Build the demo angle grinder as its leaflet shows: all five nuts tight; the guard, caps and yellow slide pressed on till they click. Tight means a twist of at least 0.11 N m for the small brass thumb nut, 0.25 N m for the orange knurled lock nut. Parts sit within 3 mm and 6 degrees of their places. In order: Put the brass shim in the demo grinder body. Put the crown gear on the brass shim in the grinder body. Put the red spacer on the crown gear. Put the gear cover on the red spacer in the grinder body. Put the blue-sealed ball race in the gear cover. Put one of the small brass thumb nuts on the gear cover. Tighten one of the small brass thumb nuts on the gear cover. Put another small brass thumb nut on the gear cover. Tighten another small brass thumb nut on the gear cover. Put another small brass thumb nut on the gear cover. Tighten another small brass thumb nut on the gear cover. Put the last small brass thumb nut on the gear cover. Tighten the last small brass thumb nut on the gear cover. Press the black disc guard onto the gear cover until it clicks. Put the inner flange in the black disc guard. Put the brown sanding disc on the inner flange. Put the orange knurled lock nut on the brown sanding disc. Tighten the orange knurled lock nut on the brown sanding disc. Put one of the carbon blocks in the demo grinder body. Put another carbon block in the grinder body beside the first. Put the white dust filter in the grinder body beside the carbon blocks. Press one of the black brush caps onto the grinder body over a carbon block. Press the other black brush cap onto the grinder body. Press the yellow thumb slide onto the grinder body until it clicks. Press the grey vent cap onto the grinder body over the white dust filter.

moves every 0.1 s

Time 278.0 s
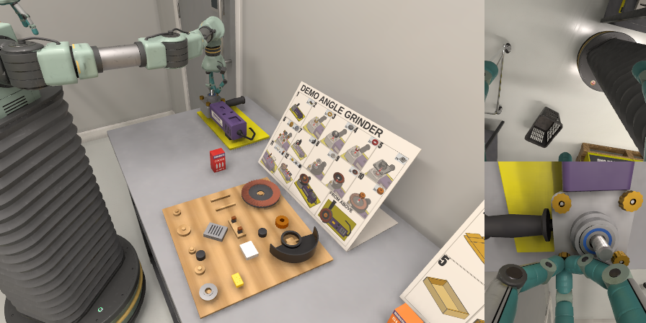C537 R475634555500600501400500505001t500490647i508503645m492503646e451573489 L293576562500600500595500468142t500582647i571459647m429459647e227538555

R500522497499503500500i500503501m499503501
R500522497499519500500i500504502m499503502
R500522497498538501500i501504502m499503502
R500521497498550501500t500504498i496501499m503500499e496519502
R500521496498554501500t500508496i491498496m507496496e497518502
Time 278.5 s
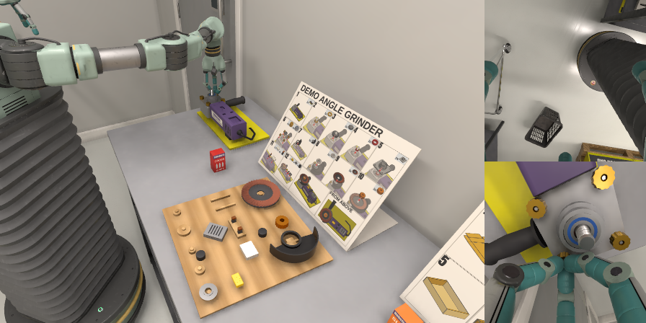C537 R475635556501600501413500549002t500490646i510501644m495504644e450574489 L293577562500600500595500468142t500582647i571459647m429459647e228539555

R499521496499555501500t500512494i485496493m511493493
R499520496499555502500t500515492i481494490m514491490
R499520497499555502500t500516492i479493489m515490489
R498520498499552502500i479493489m515490489
R497519498499536501500t500515492
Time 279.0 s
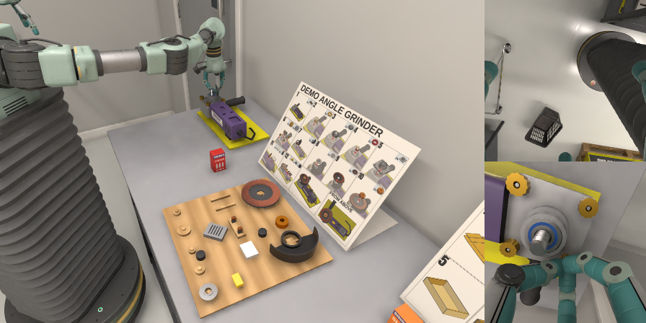C537 R476635555501600501479499598000t500493644i508499643m499504643e450577489 L293577562500600500595500468142t500582647i571459647m429459647e228539555

hold
Rt500514493i480494490m513489490
Ri481495490m513490490
Rt500513493m512490490
R496518499t500513494i482495491m512490491
R496511499t500512494
R497502500i482496491m511490491
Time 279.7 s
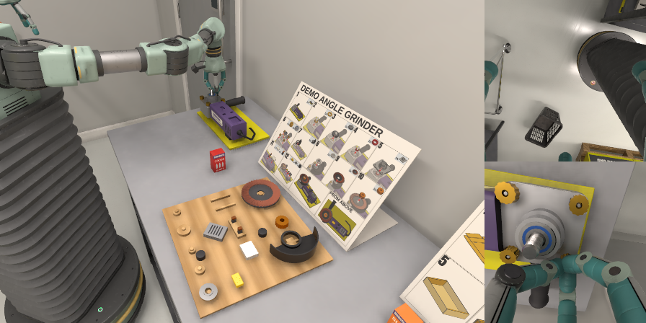C537 R476635555502600501486499599000t500493644i508499643m498504643e450577489 L293577562500600500595500468142t500582647i571459647m429459647e227539555

R497493500i483496491m511491491
R497486500500501501500t500496502i500506503m494501503
R497485499t500501499i497504500m499498500
Rt500499501i500505502m495501503
R498495497t500503499i496500499m502498499
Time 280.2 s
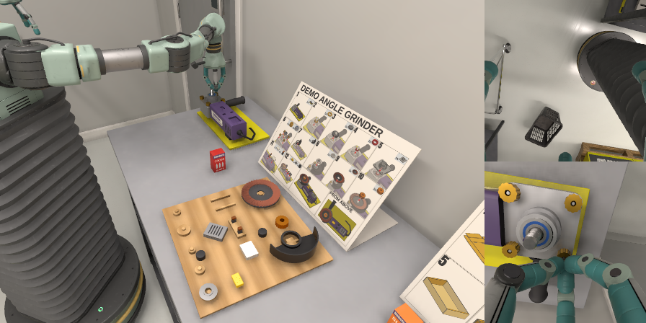C537 R475632556500600500487500599001t500491646i508503645m494504645e451575489 L294577562500600500595500468142t500582647i571459647m429459647e227539554

Rt500507496i491497495m508495495
Rt500509495i488494493m511493493
R499497499500499500500t500494501i505504501m493503501
R500488495500495500500t500485502i513509502m485508502
R502478489500490500500t500482501i520512502m479512502
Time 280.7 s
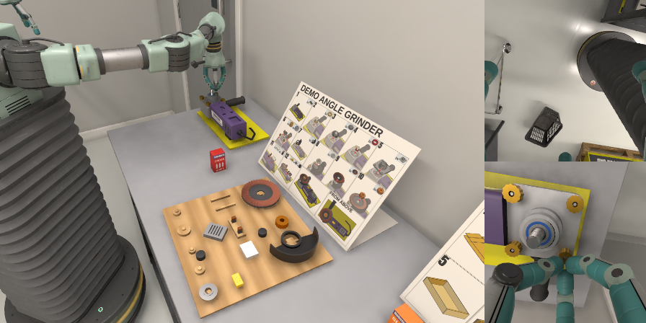C537 R475630555500600500485500599009t500486646i511506646m490506645e451574488 L294577562500600500595500468142t500582647i571459647m429459647e227539555

R504475479500484500500t500475501i524514501m476514501
R507478471500480500500t500472500i525514500m475514500
R508484466500479500500t500471500i525514500m475514500
R509487465500479500500t500473500i524514500m476514500
R509489464500478500500
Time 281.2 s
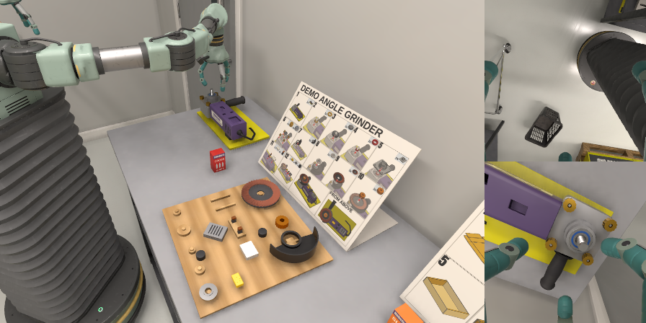C537 R479621543501600500456500590093t500445647i547527647m453527647e457569475 L294576562500600500595500468142t500582647i571459647m429459647e227539555

R509490464500478501500
R509491463500478501500i503502499
R509493463499479500500
R509494463499479500500
R509494463500479500500
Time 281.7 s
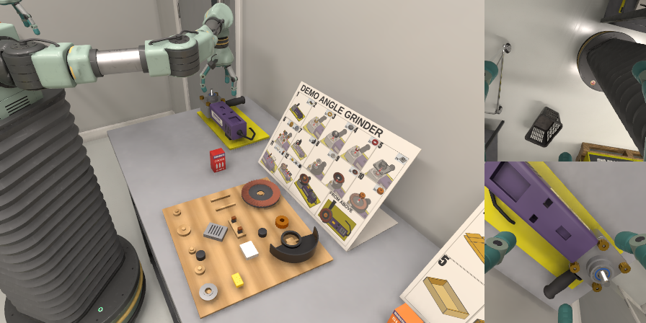C537 R484618526500600500427500569112t500436647i556532646m445532647e461566459 L294577562500600500595500468142t500582647i571459647m429459647e227539555

R509495463500478500500
R509495463500478500500
R509495463500478500500
R509496463500479500500
R509497463499479500500
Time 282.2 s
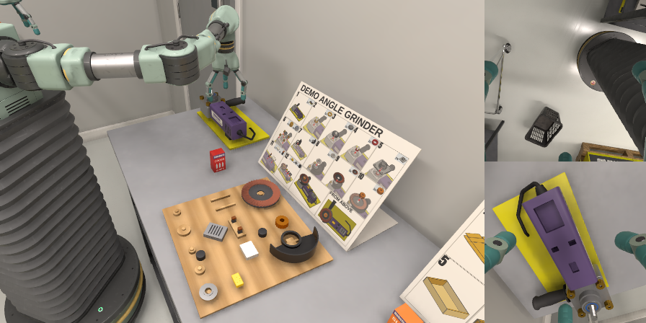C537 R488617510500600501409500542112t500436647i556532646m445532647e463565443 L294577562500600500595500468142t500582647i571459647m429459647e227539555

R509497463499479500500
R509497463500478500500
R509498463500478500500
R509498463500478500500
R509498463500479500500
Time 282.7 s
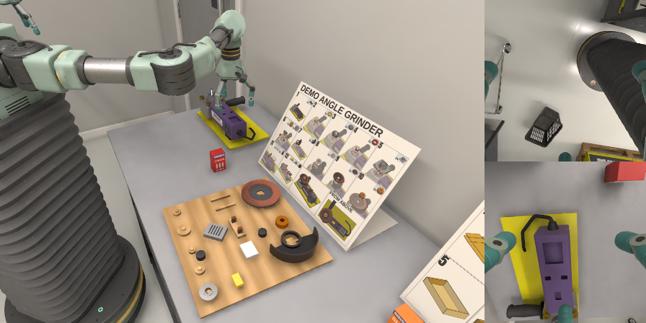C537 R494616492500600500400500505112t500436647i556532646m445532647e462566429 L294577562500600500595500468142t500582647i571459647m429459647e227539555

R509498463500479500500
R509499463500478500500
R509499463500478500500
R509500463500478500500
R509500463500478499500
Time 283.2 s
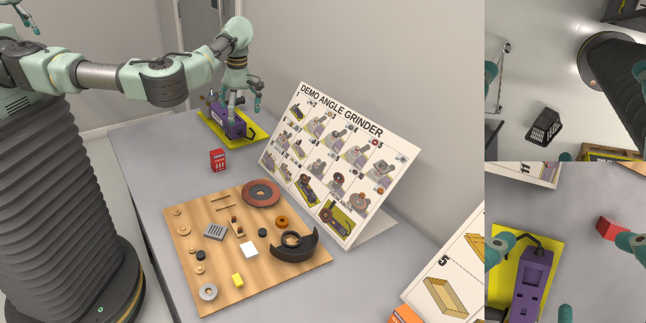C537 R499616474499600501405500470112t500436647i556532646m445532647e459567417 L294577562500600500595500468142t500582647i571459647m429459647e227539555

R509501463500478499500
R509501463499479500500
R509501463499479500500
R509502463500478500500
R509502463500478500500
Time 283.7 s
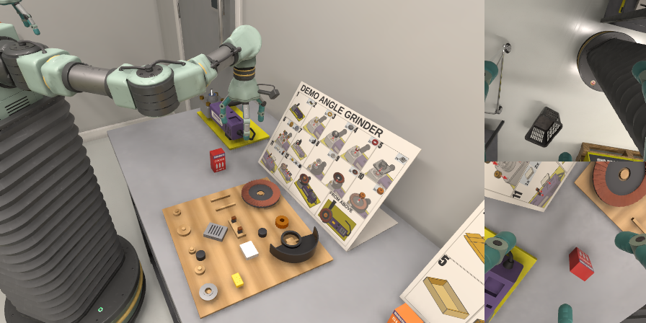C537 R504618457500600500421500438112t500436647i556532646m445532647e455567407 L294577562500600500595500468142t500582647i571459647m429459647e227539555

R509502463500478500500
R509503463500479500500
R509504463500479499500e494501486
R509504464500478499500e494502488
R508504464500478500500
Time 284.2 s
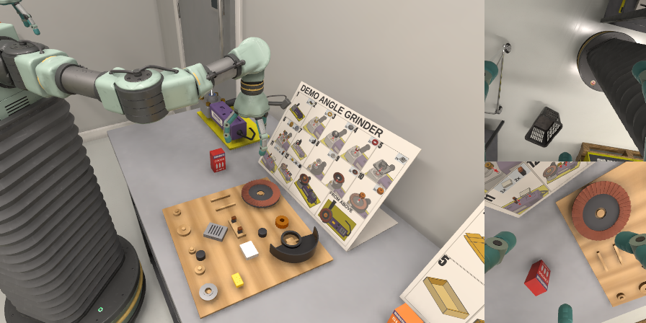C537 R508620442500600500444500417112t500436647i556532646m445532647e451566399 L294577562500600500595500468142t500582647i571459647m429459647e227539555

R509505463500478500500
R509507463500478500500
R509507464500478499500
R508508464500479499500
R508509465500479500500
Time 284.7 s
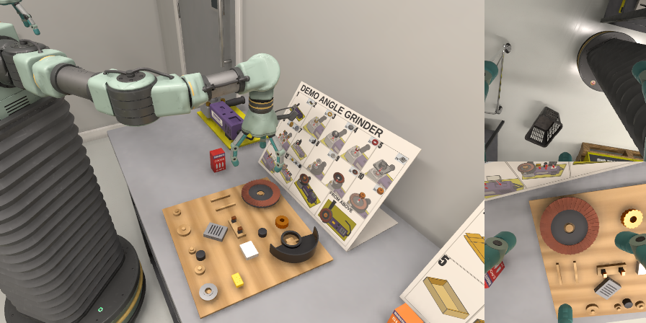C537 R514624423500600500481500402112t500436647i556532646m445532647e449565395 L294577562500600500595500468142t500582647i571459647m429459647e227539555

R508511465500478500500
R509512466500478500500e501505502
R508514467500478499500
R508517469500479499500
R507521471499479499500
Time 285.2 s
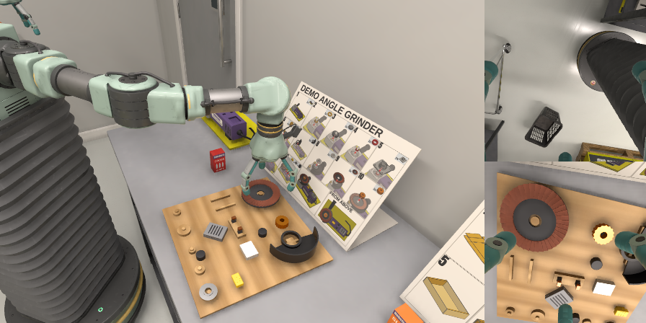C537 R518631408500600501516501401112t500436647i556532646m445532647e449567395 L294577562500600500595500468142t500582647i571459647m429459647e227539555

R506523476499479500500
R503522484500482500500
R501518490500486500500
R500511496500492499500
hold
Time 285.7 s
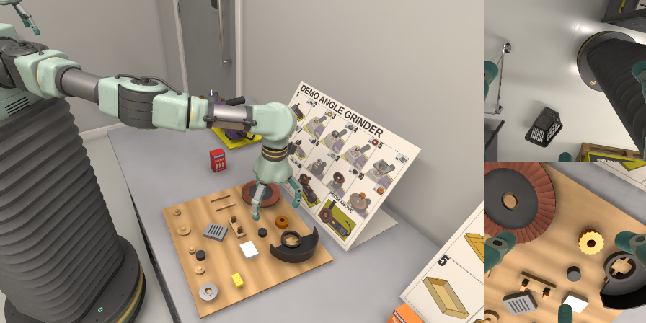C537 R521641401500600500541500409112t500436647i556532646m445532647e451570399 L294577562500600500595500468142t500582647i571459647m429459647e227539555

hold
R498498499
hold
hold
hold
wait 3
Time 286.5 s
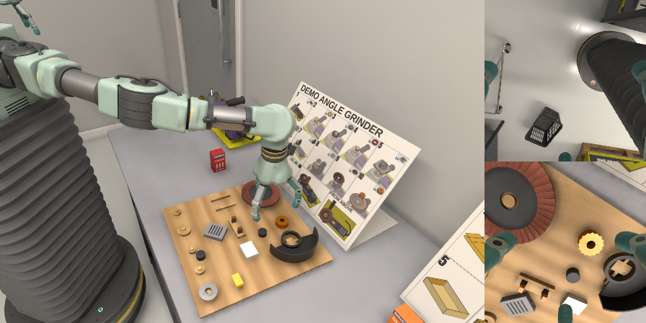C537 R520641401500600500541500409112t500436647i556532646m445532647e451570399 L294577562500600500595500468142t500582647i571459647m429459647e227539555

B497497500
R498498499 B489488500
B479477500
B470467500
B466462500
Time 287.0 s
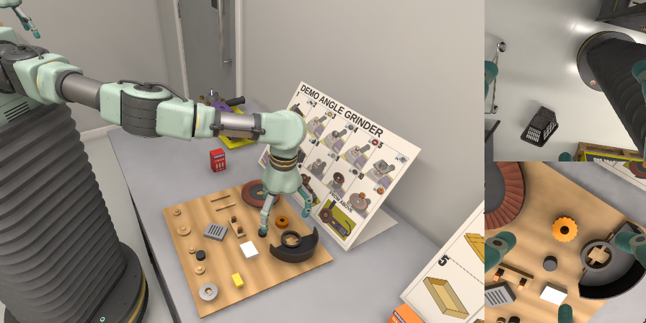C537 R527641388500600500541500409112t500436647i556532646m445532647e456570388 L300577550500600499595500468142t500582647i571459647m429459647e233539544

B467463500
B473470500
R497495506 B483481500
hold
hold
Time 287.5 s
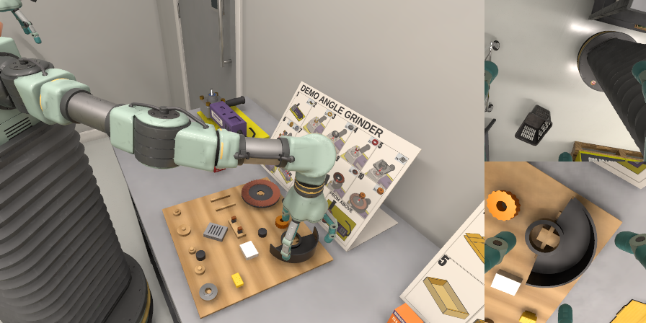C537 R535642374500600500541500409112t500436647i556532646m445532647e465570371 L309576535500600500595500468142t500582647i571459647m429459647e241539528

hold
hold
hold
hold
hold
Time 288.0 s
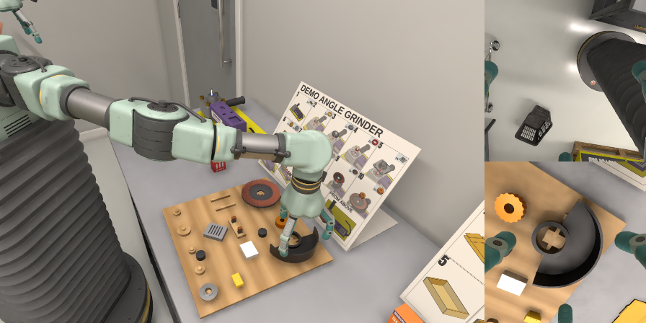C537 R535642375500600500541500409112t500436647i556532646m445532647e465570373 L309576536500600500595500468142t500582647i571459647m429459647e242539529

hold
hold
hold
hold
R501505499500499500500
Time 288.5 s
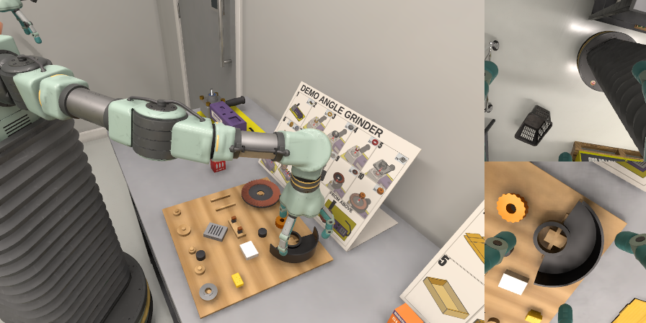C537 R534641375500600500541500409112t500436647i556532646m445532647e465570373 L308577537500600500595500468142t500582647i571459647m429459647e241539529

R502511499
R502515500500499500500
R500515500
R499515500
R498514499
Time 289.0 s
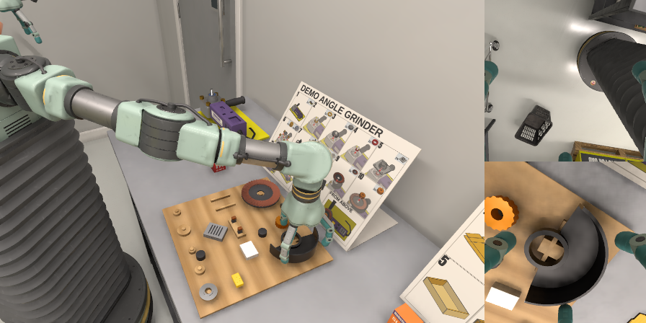C537 R536649375500600500542500409112t500436647i556532646m445532647e467573377 L308577537500600500595500468142t500582647i571459647m429459647e242539529

R498513499
R498510500
R498507500
R499504500
hold
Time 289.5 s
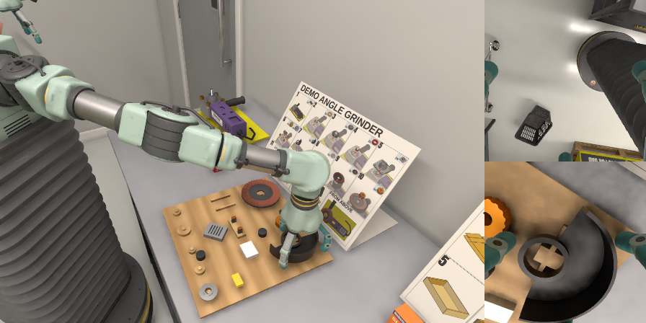C537 R536654375500600500542500409112t500436647i556532646m445532647e468576378 L308577537500600500595500468142t500582647i571459647m429459647e242539529

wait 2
Rt500506500i496498501m503498500
Rt500507500i495497501m504498500
Ri495497500
Rt500501500m504498500
Ri497498500m504498500
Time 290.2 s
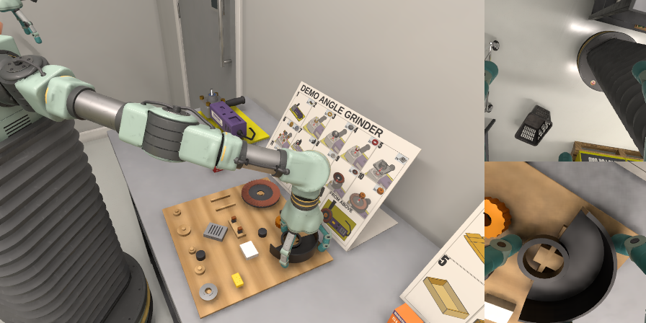C537 R536654375500600500542500409100t500442647i550529647m449530647e468576379 L308577537500600500595500468142t500582647i571459647m429459647e242539529

R498498499t500501500i496498500m504498500
Rt500502500i496498500m504498500
Rt500503500i496498500m499500500
Rt500502500i496498500m504497500
Rt500509499i488493499m512493499
Rt500515499i481489498m521488498
Rt500516499i479488497m522487497
Rt500516499
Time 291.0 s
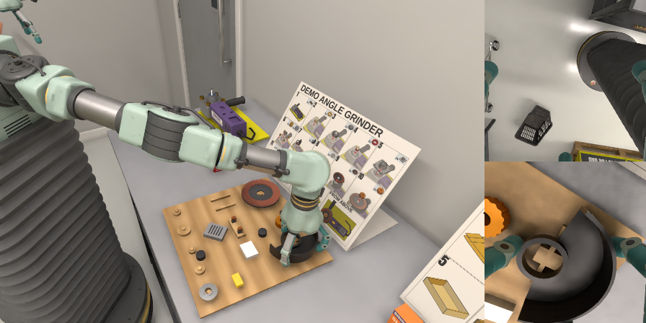C537 R536654375500600500542500409094t500444647i546527647m453528647e468576379 L308577537500600500595500468142t500582647i571459647m429459647e242539529

R498495500m520488498
R498492500
R498488499
R498485499
R498483500
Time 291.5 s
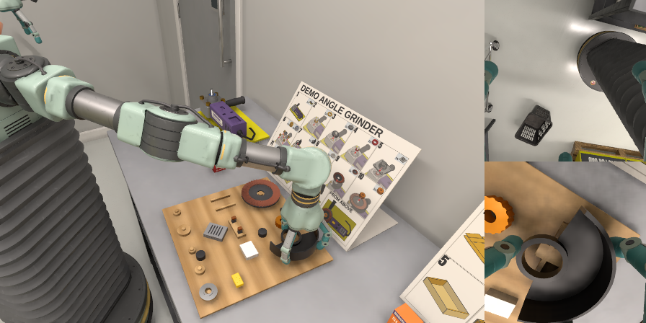C537 R536651375500600500542500409093t500444647i546527647m453528647e467574377 L308577537500600500595500468142t500582647i571459647m429459647e242539529

R498483500
R498488500
R498493500i481488498m519487498
hold
hold
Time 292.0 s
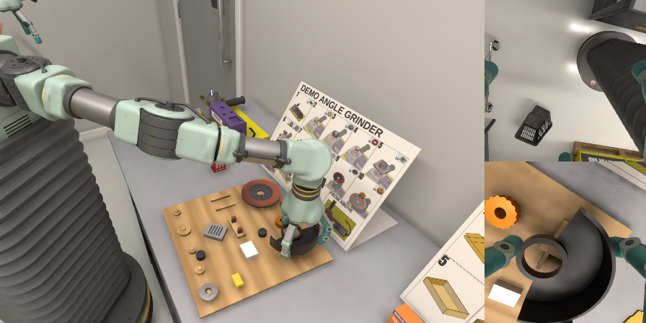C537 R536647375500600500542500409093t500444647i546526647m453527647e467572376 L308577537500600500595500468142t500582647i571459647m429459647e242539529

hold
R496487506
R492476514
R487468530500499500500e492487484
R482468543e492490485
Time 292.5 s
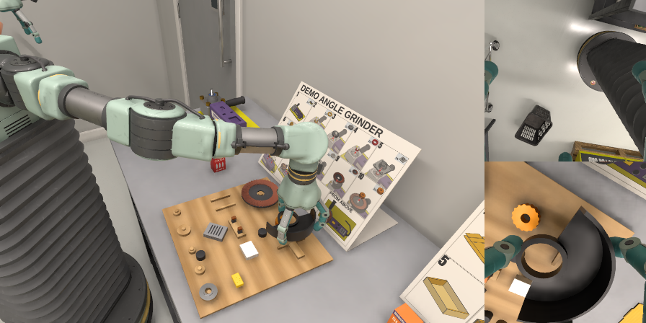C537 R533639383500600500543500410093t500444647i545526647m453527647e464569372 L308577537500600500595500468142t500582647i571459647m429459647e242539529

R480472553
R478477555
R478482557
R477484558501499500500
R477486558i482488497m519486497
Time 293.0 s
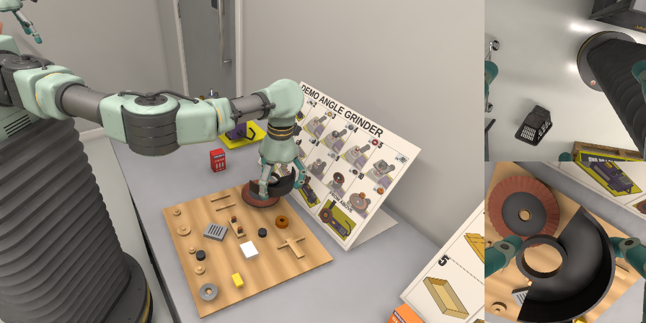C537 R523630409500600500544500410093t500443647i545526647m453527647e463565370 L308577537500600500595500468142t500582647i571459647m429459647e242539529

R477486559e510503516 L498499499
R477488559
R477488559
R477490559500499501500
R477490559
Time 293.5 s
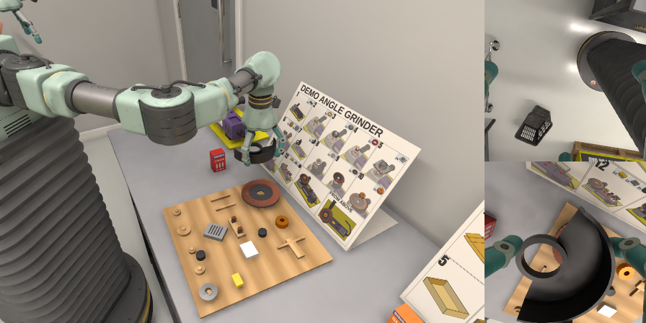C537 R513625437500600500544500410093t500443647i545526647m453527647e469566380 L308577537500600500595500468142t500582647i571459647m429459647e242539529

R476491559
R476492558i483487497
R477492559501499500500
R477492559
R477493559
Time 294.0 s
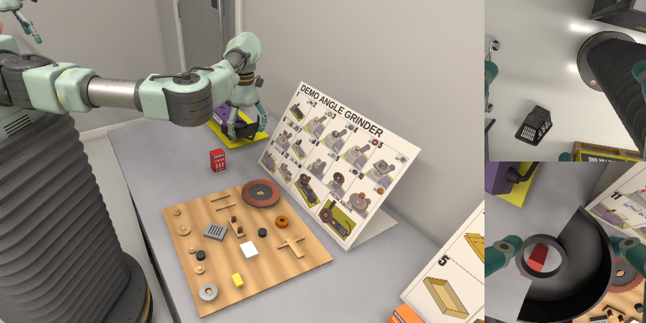C537 R502623465499600500545501411093t500443647i545526647m453527647e475567398 L308577537500600500595500468142t500582647i571459647m429459647e242539529

R476494559500499500500
R476494559m518486498
R477494559e504500555
R477495559e501498557
R477495559500499499500
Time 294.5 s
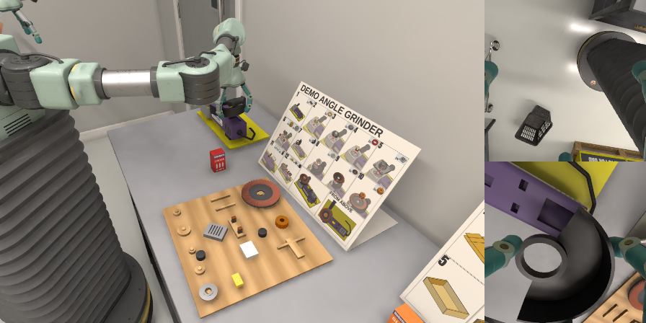C537 R492621494499600500546500411093t500443647i545526647m453527647e477568422 L308577537500600500595500468142t500582647i571459647m429459647e242538529

R476496559
R476496559
R477498559i484487497m517485497
R477499559501499500500
R477500558
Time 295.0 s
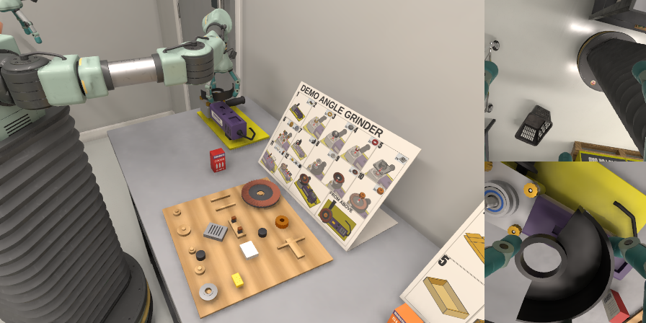C537 R481621522499600500547500412093t500442647i545525647m453526647e472567449 L308577537500600500595500468142t500582647i571459647m429459647e242539529

R477502556
R481509545
R486516531
R493520515
R497518504
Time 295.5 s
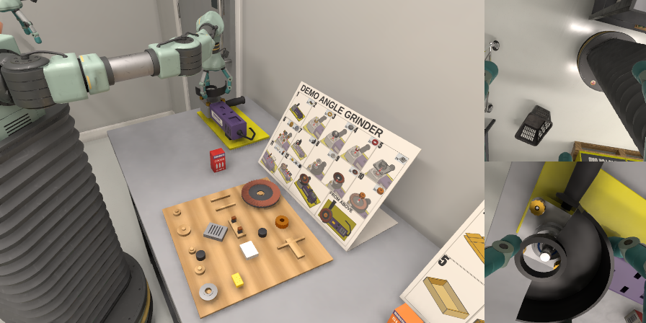C537 R474628539500600500547500412093t500442647i545525647m453526647e462570469 L308577537500600500595500468142t500582647i571459647m429459647e241539529

R500510499
R500504498
hold
hold
hold
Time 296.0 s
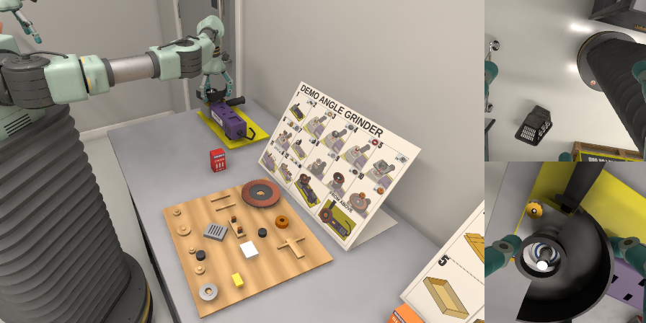C537 R475630539500600500547500412093t500442647i545525647m453526647e462572469 L308577537500600500595500468142t500582647i571459647m429459647e241539529

hold
hold
R499497498i485487497m516485497
R499497497
hold
hold
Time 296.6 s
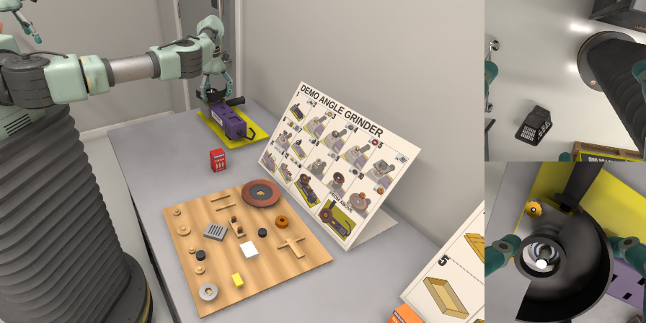C537 R475630539500600500547500412093t500442646i545525647m453526646e462572468 L308577537500600500595500468142t500582647i571459647m429459647e241539529

R499498499
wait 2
R500499498
R502501498i486487498m516486498
R502502498
R500502499
R499501499
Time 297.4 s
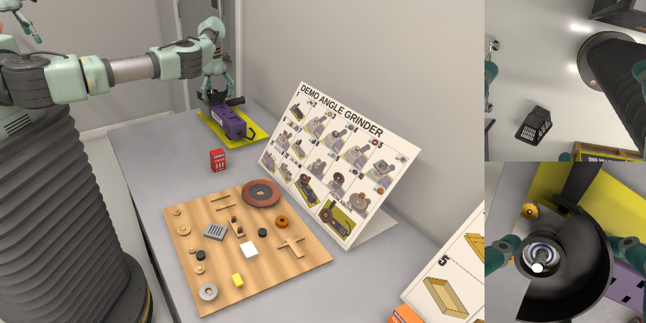C537 R476631538500600500547500412093t500442646i545524647m453526647e462572468 L308577537500600500595500468142t500582647i571459647m429459647e241539529

R499502499
R499502499500499499500
R499503499
hold
R499500498
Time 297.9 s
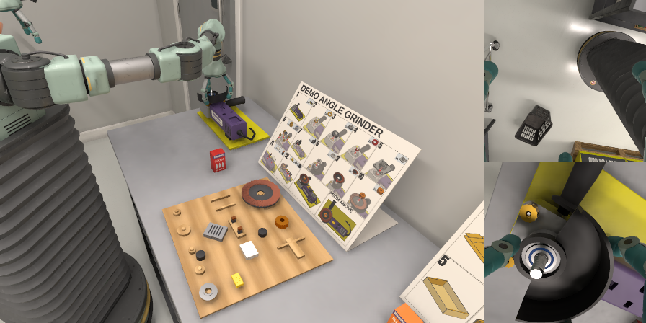C537 R476633539500600500548500412093t500442646i545524647m453526647e462573469 L308577537500600500595500468142t500582647i571459647m429459647e241539529

hold
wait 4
Ri487487498m515485498
R499499499
R499500498500501500500
R498502498
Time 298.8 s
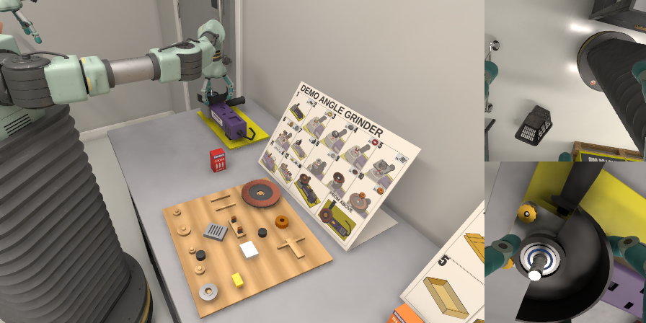C537 R476634538500600500548500412093t500442646i545524647m453525647e462573468 L308577537500600500595500468142t500582647i571459647m429459647e241539529

R498502498
R499502499
R499500499
hold
hold
hold
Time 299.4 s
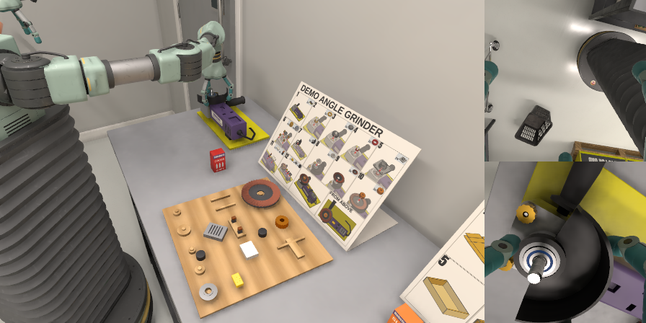C537 R476634538500600500547500412093t500441646i546524647m453525647e462574469 L308577537500600500595500468142t500582647i571459647m429459647e241539529

R499502498
R499504498
R499505498
R499506498
R499506498
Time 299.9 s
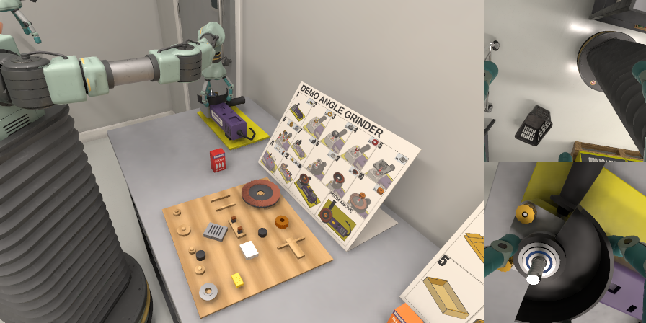C537 R476635538500600501547500412093t500441646i546524646m453525646e462574468 L308577537500600500595500468142t500582647i571459647m429459647e241539529

hold
R499503499
R499500499
R499498499i488488498m514484498
R499496498500500500500
R499496498
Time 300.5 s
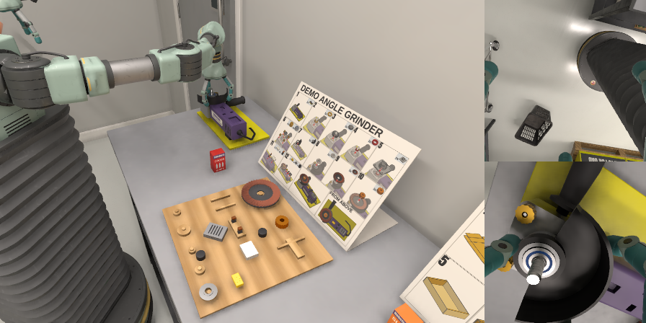C537 R476635538500600500547500412093t500441646i546524647m453525646e462574469 L308577537500600500595500468142t500582647i571459647m429459647e242539529

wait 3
Rt500514500i491492499m511490499
Rt500505500i497497500m504496500
Rt500499500i501500500m499500500
Rt500498500i502501500m498501500
Rt500497500i503502500m497501500
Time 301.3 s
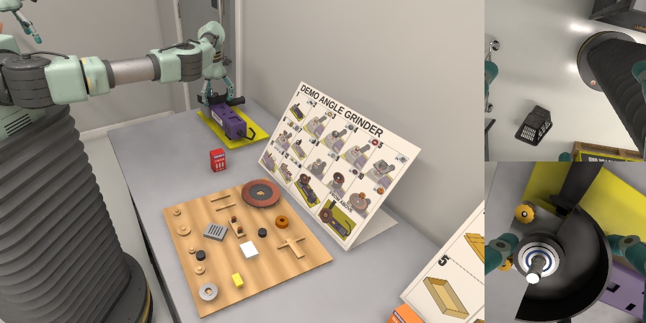C537 R476634538500600500547500412097t500439646i547524647m452526647e462574468 L308577537500600500595500468142t500582647i571459647m429459647e241539529

Rt500496500i504502500m496502500
Rt500492500i510507500m491506500
Rt500496500i508507500
Rt500499500
R499499499t500502500i502503500m499502500
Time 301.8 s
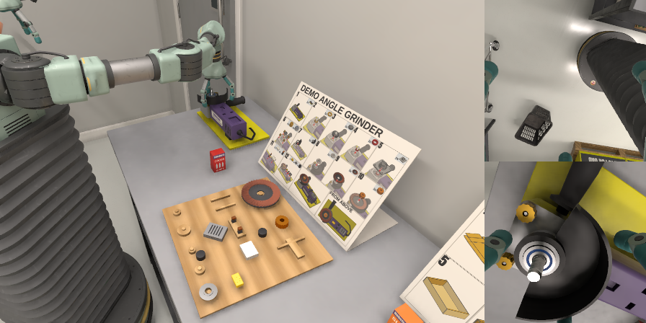C537 R476634538500600500547500412116t500433647i557532647m443532647e462574468 L308577537500600500595500468142t500582647i571459647m429459647e241539529

hold
hold
R499497499
R499491499
R499483499
R499476498
